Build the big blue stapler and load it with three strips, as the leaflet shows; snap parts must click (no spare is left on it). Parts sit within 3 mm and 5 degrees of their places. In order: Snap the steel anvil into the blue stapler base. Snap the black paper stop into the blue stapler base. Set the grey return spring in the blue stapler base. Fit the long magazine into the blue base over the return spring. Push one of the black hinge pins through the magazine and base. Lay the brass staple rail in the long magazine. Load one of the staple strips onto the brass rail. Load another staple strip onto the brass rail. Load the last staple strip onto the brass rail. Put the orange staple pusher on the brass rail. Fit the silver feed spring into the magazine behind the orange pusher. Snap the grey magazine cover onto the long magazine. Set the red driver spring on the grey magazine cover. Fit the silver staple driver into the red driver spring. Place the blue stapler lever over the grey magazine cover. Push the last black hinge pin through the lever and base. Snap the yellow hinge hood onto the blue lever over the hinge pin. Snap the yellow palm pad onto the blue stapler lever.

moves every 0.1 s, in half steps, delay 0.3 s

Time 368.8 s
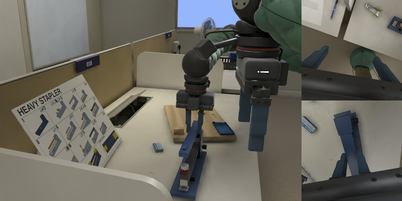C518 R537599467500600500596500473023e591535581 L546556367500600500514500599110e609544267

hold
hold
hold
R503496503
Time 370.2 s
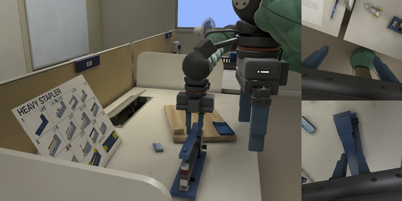C518 R537601467500600500596500473023e591535581 L546556367500600500514500599110e609544267

R503508501
R503508501
R503508501
R503508501
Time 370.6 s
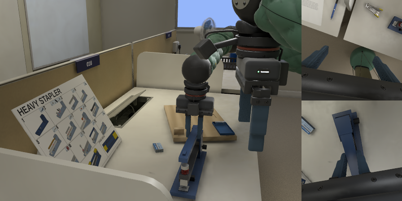C518 R537603467500600500596500473023e591536581 L546556367500600500514500599110e609544267

R503508501
R503508501
R503506503
R504504505
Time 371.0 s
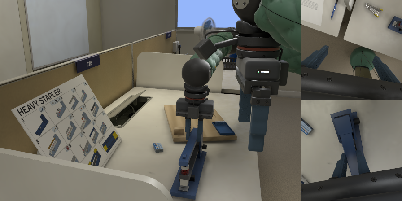C518 R537606467500600500596500473023e591538581 L546556367500600500514500599110e609544267

R503502503
R501502502
hold
hold
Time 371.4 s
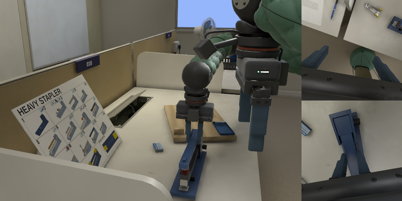C518 R537608468500600500596500473023e591539582 L546556367500600500514500599110e609544267

hold
R503498501500500500514
hold
hold
hold
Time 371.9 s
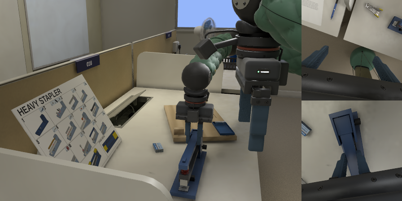C518 R537609468500600500596500473023e591539582 L546556367500600500514500599110e609544267

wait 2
R506478511497500499500
R507460523496498499500
R511452547492496501500e533494538
R516452570489494499493e553498561
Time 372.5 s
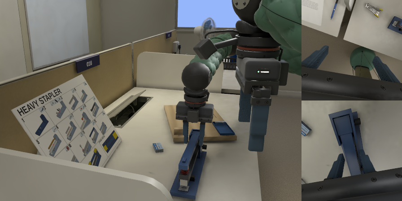C518 R537609468500600500596500474037e591540582 L546556367500600500514500599110e609544267

R519458586487494498500
R524466593487494498500
R523474598485492499500
R523478598482490497500e580530573
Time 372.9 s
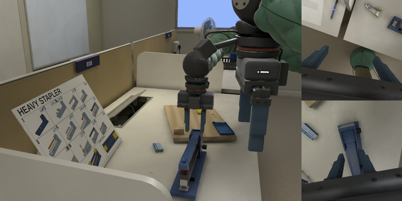C518 R539600477500600494597498476037e599538591 L546556367500600500514500599110e608544267

R524482595482490497500e580532566
R524482595482490497500e584532563
R524486600480490498500e584536557
R524488600479490499500e584536551
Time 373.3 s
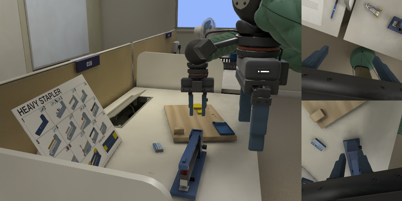C518 R543594497502599483598495483030e617543608 L546556367500600500514500599110e609544267

R526490599478488497500e582532545
R525490597478488497500
R523492598479488499500
R525494597479488499500
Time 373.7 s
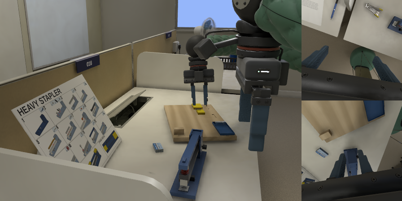C518 R549591520505594467599492492030e642551624 L546556367500600500514500599110e609545267

R525494597480488496500
R526496599478488497500e556518518
R525498597478488497500
R524498595480490498500
